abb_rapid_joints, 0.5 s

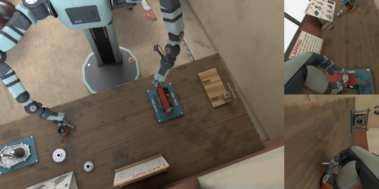R joints 93 43 39 79 -8 -22 -144, 576 -218 17, 56 7 -83, -12 99 0, 0, tips 14 33 90, 17 42 91, 6 37 57, -8 35 51. L joints 153 28 -27 119 -26 -11 -67, 440 325 180, 0 1 -100, -80 60 1, 25, tips 12 -20 104, 20 -59 105, 5 -58 105, -9 -34 55. Torso joints 805. Base. Camera 879 213 1335, -31 2 -95, 12 99 -2
T_ROB_R: MoveAbsJ [92.6,43.3,38.9,78.9,-8.3,-22.3,-144.3], vmax, fine, tool0;
T_ROB_R: g_MoveTo 0.0;
T_ROB_R: Set_thumb [14.2,32.8,90.0];
T_ROB_R: Set_index [17.1,42.0,90.5];
T_ROB_R: Set_middle [5.7,37.2,57.3];
T_ROB_R: Set_ring [-8.2,35.1,50.7];
T_ROB_L: MoveAbsJ [152.7,28.1,-26.9,119.0,-26.1,-11.1,-67.0], vmax, fine, tool0;
T_ROB_L: g_MoveTo 25.4;
T_ROB_L: Set_thumb [12.4,-20.2,104.3];
T_ROB_L: Set_index [20.0,-58.5,105.3];
T_ROB_L: Set_middle [4.9,-57.9,104.9];
T_ROB_L: Set_ring [-8.7,-33.9,55.1];
Set_torso [804.6];
Set_base [0.0,0.0,0.0];

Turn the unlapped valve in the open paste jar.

T_ROB_R: MoveAbsJ [90.9,42.2,39.3,76.6,-9.2,-22.8,-144.0], vmax, fine, tool0;
T_ROB_R: Set_thumb [14.8,35.6,88.6];
T_ROB_R: Set_index [17.2,40.3,89.6];
T_ROB_R: Set_middle [5.7,37.2,57.4];
T_ROB_R: Set_ring [-8.2,35.1,50.8];
T_ROB_L: g_MoveTo 25.3;
T_ROB_L: Set_thumb [12.3,-20.2,104.3];
T_ROB_L: Set_index [19.9,-58.6,105.2];
T_ROB_L: Set_middle [5.1,-58.3,104.9];
T_ROB_L: Set_ring [-8.7,-33.9,55.3];
Set_base [0.0,-0.1,0.0];
